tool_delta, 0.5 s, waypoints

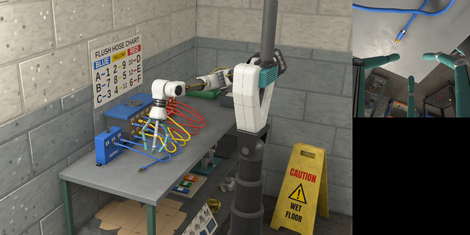R -102 909 1814, -14 94 -32, 88 -3 -47, 59, tips 0 -36 200, 31 17 200, -32 18 200. Base. Camera 1027, 0 38 93, 100 -1 0

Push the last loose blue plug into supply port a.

R515501545498498490499t500500499i500500500m500500500 B500500500
